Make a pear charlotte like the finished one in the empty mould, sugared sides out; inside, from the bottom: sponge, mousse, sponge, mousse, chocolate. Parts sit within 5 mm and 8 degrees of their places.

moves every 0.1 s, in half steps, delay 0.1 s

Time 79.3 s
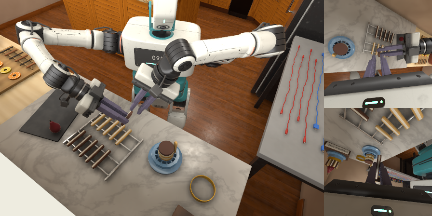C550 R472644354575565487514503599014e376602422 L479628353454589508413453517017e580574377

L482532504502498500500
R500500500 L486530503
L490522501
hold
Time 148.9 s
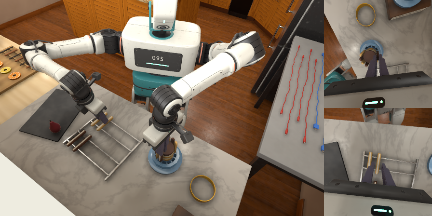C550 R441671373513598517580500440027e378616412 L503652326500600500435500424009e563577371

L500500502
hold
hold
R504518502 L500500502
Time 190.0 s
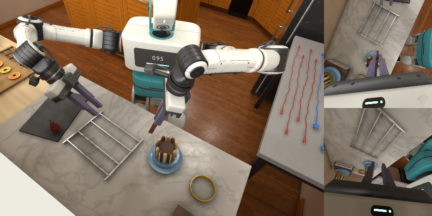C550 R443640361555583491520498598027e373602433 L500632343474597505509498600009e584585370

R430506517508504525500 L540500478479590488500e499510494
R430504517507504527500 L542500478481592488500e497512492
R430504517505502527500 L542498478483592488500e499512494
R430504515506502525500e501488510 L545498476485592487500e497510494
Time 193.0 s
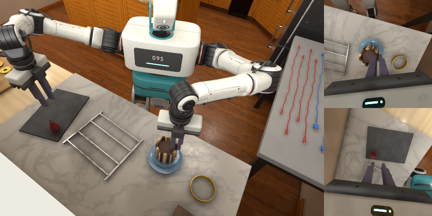C550 R395642372500600500529500596027e372599440 L517655332504600499598496481009e583596363

L500510500
L500510500
hold
hold
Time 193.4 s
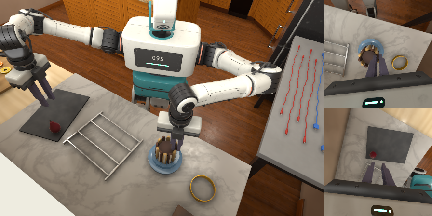C550 R395642372500600500529500596027e372599440 L517657332504600499598496481009e583597363

hold
L500506500
L500512500
L500510500
hold
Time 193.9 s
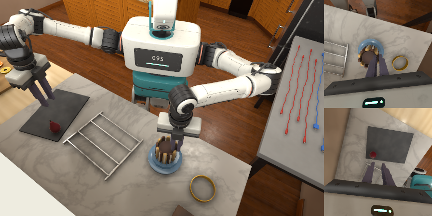C550 R395642372500600500529500596027e372599440 L517658332504600499598496481009e583598362

hold
L500500500500500500508
hold
hold
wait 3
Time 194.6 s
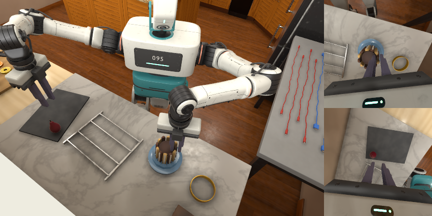C550 R395642372500600500529500596027e372599440 L517659332504600499598496481017e583598362

L500496500
L500480500
L500462500
L500454502
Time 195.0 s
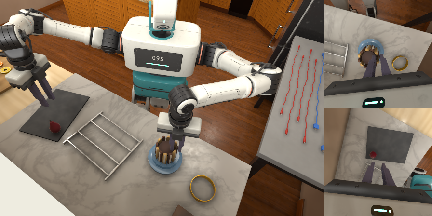C550 R395642372500600500529500596027e372599440 L517657332504600499598496481017e583597363

L500458502
L500476500
hold
hold
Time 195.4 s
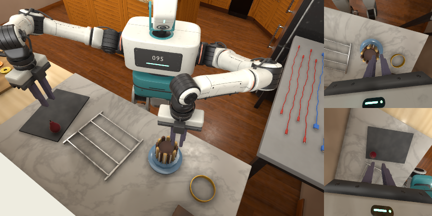C550 R395642372500600500529500596027e372599440 L517649333504600499598496481017e582594364

L500500500
L502500498500496500540
L507504491500478500540
L516512481498454500540e504496502
L523518472498428502540e512496505
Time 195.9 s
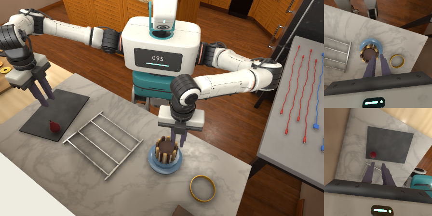C550 R395642372500600500529500596027e372599440 L518649332504600500599496488027e582594364

L529520467496410504540e516500504
R500500500 L532524463496402502540e516504504
L534526461498400502522e512504501
L532524461498400502500
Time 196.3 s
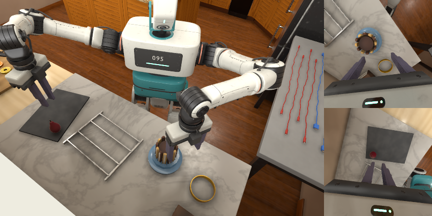C550 R395642372500600500529500596027e372599440 L524654325504600500587497549107e585594365

L532524461498400502500
L532524461496400502500
L534524461496400502500
L532524463498400502500e506502503
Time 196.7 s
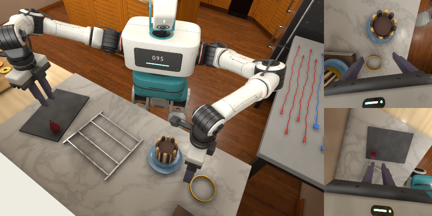C550 R395642372500600500529500596027e372599440 L531659316502600500528499596110e587596364

L532524463498400502500
L532524461498400502500
L532528463500402502500
L525538468500418502500
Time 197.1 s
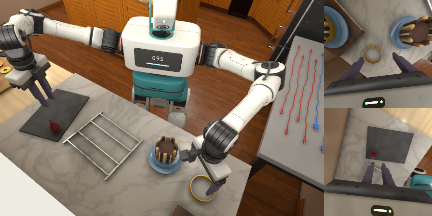C550 R395642372500600500529500596027e372599440 L538664308501600500453500588110e587597364

L518544478498442500500
L511530487498470500500
L504512496500490500500
hold
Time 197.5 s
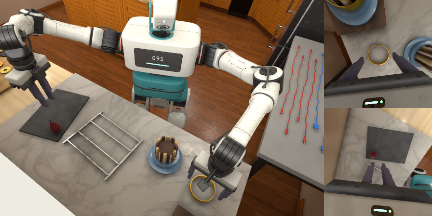C550 R395642372500600500529500596027e372599440 L543672303500600500419500558110e588601363

hold
L498500500
hold
L500504502
L500524504498500500500
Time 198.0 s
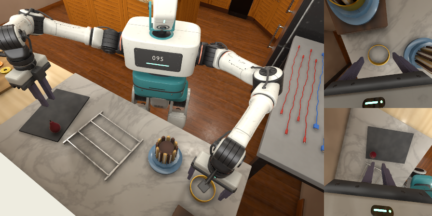C550 R395642372500600500529500596027e372599440 L543673303500600500418500558110e587601363

L499544506
L500548504e504512498
L500538502
L498520502
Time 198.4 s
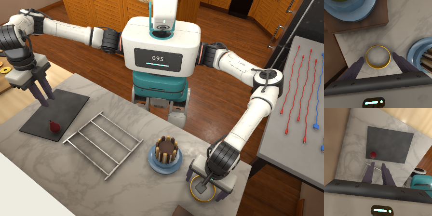C550 R395642372500600500529500596027e372599440 L542681304500600500418500558110e589603362

L500506500
hold
hold
L500500500500502500477
hold
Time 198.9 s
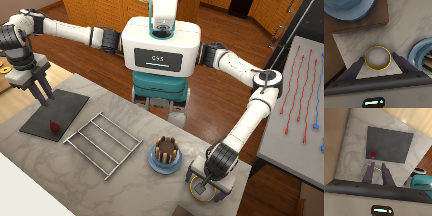C550 R395642372500600500529500596027e372599440 L542683304500600499418500558110e589604362

hold
hold
hold
hold
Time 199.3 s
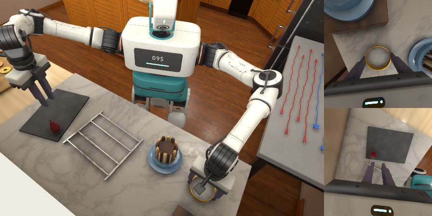C550 R395642372500600500529500596027e372599440 L542683304500600499419500559090e589604362

L500498500
L500482500500500500496
L500466500
L500472500
hold
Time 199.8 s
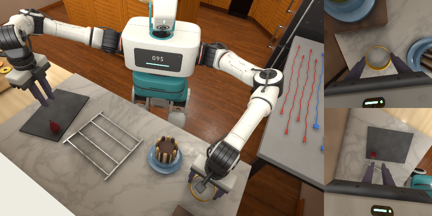C550 R395642372500600500529500596027e372599440 L542679304500600499419500559090e589603363

hold
L500500500
L500496502
L496476504
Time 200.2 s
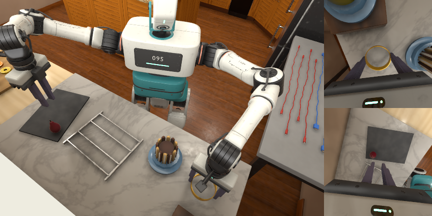C550 R395642372500600500529500596027e372599440 L542678304500600499419500559090e589602363

L489450507500504500500
L478420520500510500500
L464402535500516500500
L452400544500520500500
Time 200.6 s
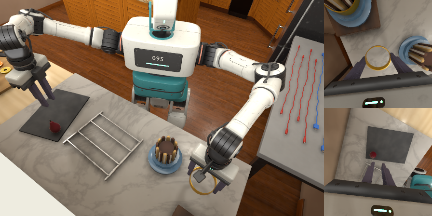C550 R395642372500600500529500596027e372599440 L539665307500600499422500563090e588598364

L445412551502524500500e475454514
L432442564502532498500e473460511
L418472576502538498500
L412492582502538500500
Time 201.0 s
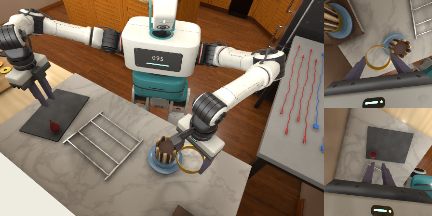C550 R395642372500600500529500596027e372599440 L525648319500600499437501578090e584588367

L414502576502536502500
L440522555502526502500
L469538531502516500500
L487530511
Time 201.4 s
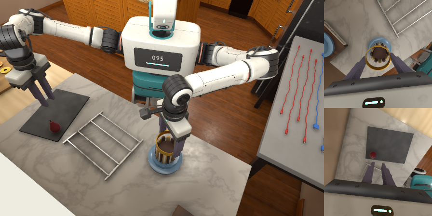C550 R395642372500600500529500596027e372599440 L509652334500600500458500591090e577587366

hold
L500502500
hold
hold
hold
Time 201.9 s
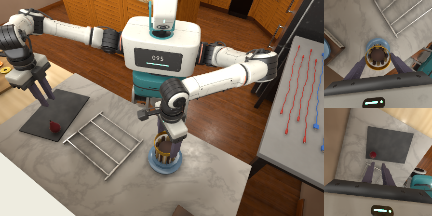C550 R395642372500600500529500596027e372599440 L509654334500600500459500591090e577588366

L502508500
L506516503500500502500
L504514502
hold
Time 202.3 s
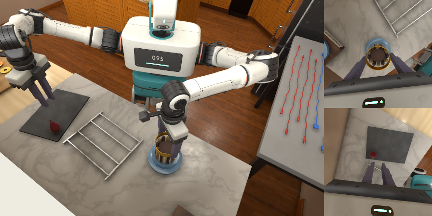C550 R395642372500600500529500596027e372599440 L509656335499600500459500591090e578588365

hold
hold
L500522500
L500546500e502510496
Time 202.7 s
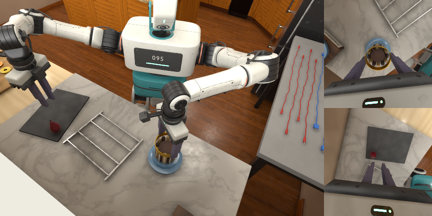C550 R395642372500600500529500596027e372599440 L509657335499600500459500591090e578589365

L502564500
L500564500
L500550500
L500530500
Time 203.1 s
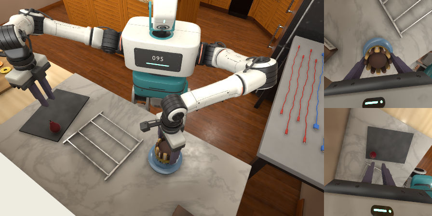C550 R395642372500600500529500596027e372599440 L509670335500600500459500591090e578593364

L500512500
hold
hold
hold
L500500500500500500514
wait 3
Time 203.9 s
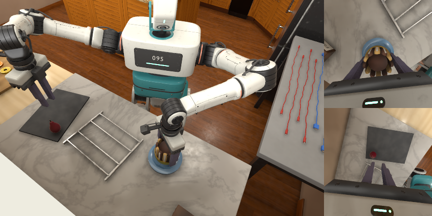C550 R395642372500600500529500596027e372599440 L509673335499600500459500591090e578594363

hold
hold
L500486500
L500462500
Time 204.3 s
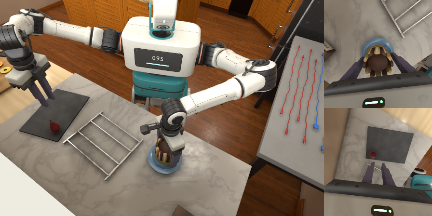C550 R395642372500600500529500596027e372599440 L509673335499600500459500591104e578594363

L504432500
L510404501500498500500
L536410503500490500500
L580442506500478500500e563476534
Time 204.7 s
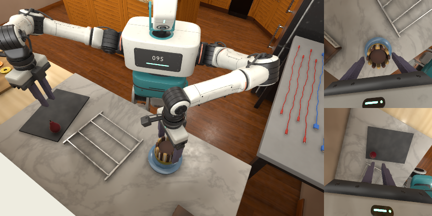C550 R395642372500600500529500596027e372599440 L510659335499600500458500591104e579589365

L612470507500472498500e588488541
L620482508500470498500e594502543
L620484508502468498500e592510547
L620486508502468498500e586516550
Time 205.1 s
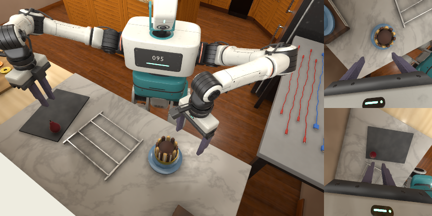C550 R395642372500600500529500596027e372599440 L531649336499600499442500581104e597587374

L622484508500468498500e581522552
L622484508500468498500e575528553
L622484508502470498500e565530553
L620486510502470498500e557532552
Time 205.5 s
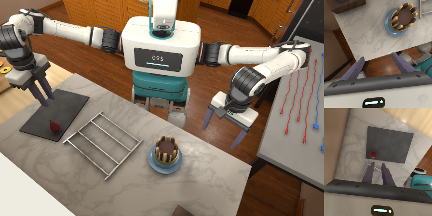C550 R395642372500600500529500596027e372599440 L558646338499600499424500565104e615591386

L604488508502472498500
L578490506500480498500
L548494501500488496500
L520498500
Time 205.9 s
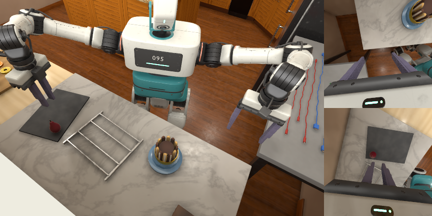C550 R395642372500600500529500596027e372599440 L580643340498600500413499549104e626598396

hold
hold
R498504500496480500533
R494510501492458499500
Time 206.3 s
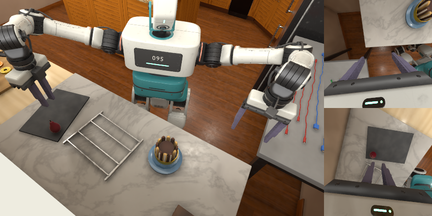C550 R395642372500600500529500596027e372599440 L582642340500600500412500547104e626599396

R490516501486436501500
R490518501480418502500
R490520501478410504500
R488520501477408508500
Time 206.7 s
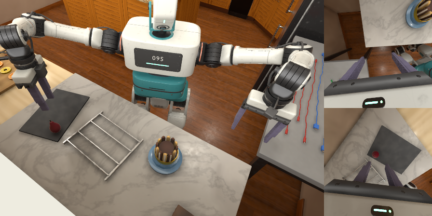C550 R393645372502599490483510598060e369606445 L582643340500600500412500547104e626599396

R488520501477410512500
R488520503476410516500
R488520503474410520500
R490520501474412522500
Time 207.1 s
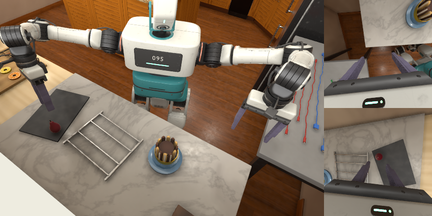C550 R391650373506597475424521561060e367616455 L582643340500600500412500547104e626599396

R488520501473414526500
R490522499473418528500
R493530493478432524500e507544535 Le500500500
R497538490484452519500
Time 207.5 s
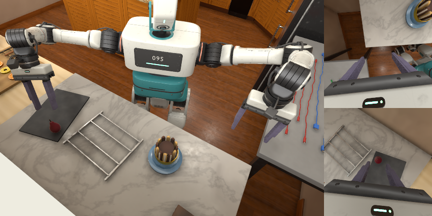C550 R388654373510591461400510498060e367627465 L582643340500600500412500547104e626599396

R499526490491474511500
R500512496
hold
hold
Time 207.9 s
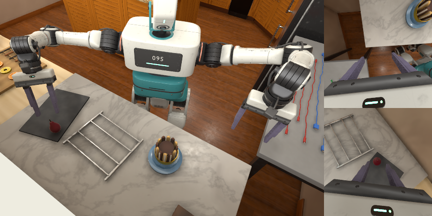C550 R388660371511589456403500475060e368631468 L582642340500600500412500547104e626599396

hold
R505522490
R510544481
R511556473
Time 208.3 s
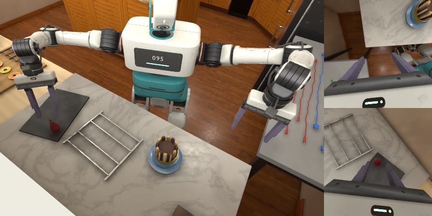C550 R389663370511589456403500475060e368631468 L582642340500600500412500547104e626599396

R511556471
R506546476
R504532484
R503518492
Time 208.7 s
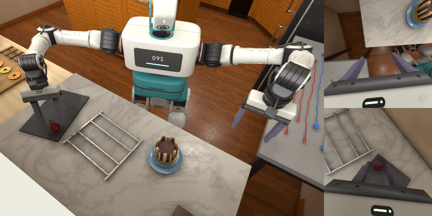C550 R391674364511589456403500475060e367629466 L582643340500600500412500547104e626599396

hold
hold
hold
R500498500500498500475
hold
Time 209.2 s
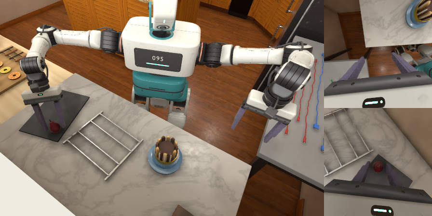C550 R391676364511589456403500475060e367629465 L582642340500600500412500547104e626599396

hold
hold
hold
hold
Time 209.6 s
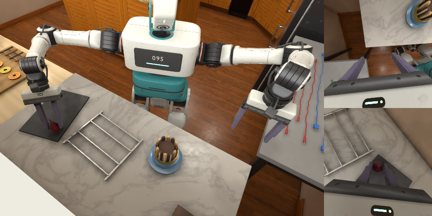C550 R391676364511589456403500474040e367629465 L582642340500600500412500547104e626599396

R500490500
R500472500
R500468500
R500482500
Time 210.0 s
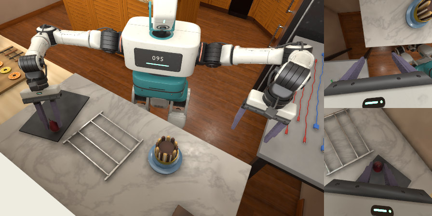C550 R391673364511589456403500474039e367628465 L582642340500600500412500547104e626599396

hold
hold
R517482496500498500500
R537466490500492500500
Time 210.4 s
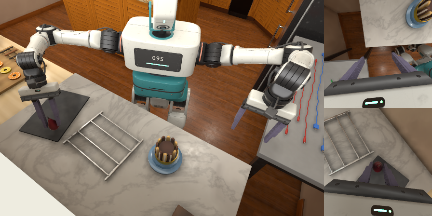C550 R391671364511589456403500474039e367628465 L582642340500600500412500547104e626599396

R574464481502484502500
R607472472504478500500
R622476468504474500500e506422422
R626476468502474500500
